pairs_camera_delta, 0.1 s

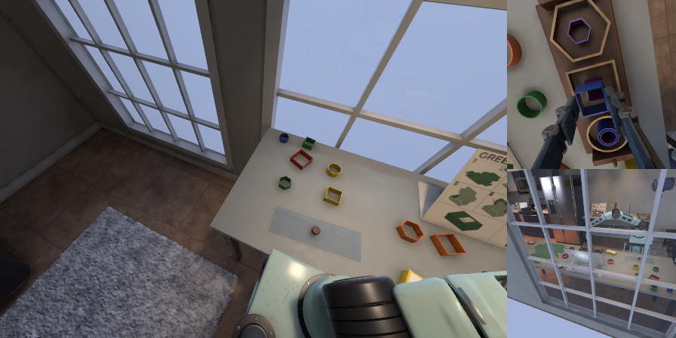R 802 407 460, -1 56 83, -43 74 -51, 40. Base. Camera 710, 0 -57 -82

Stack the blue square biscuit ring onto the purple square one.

position x=-1 y=+1 z=-1 grip=-10
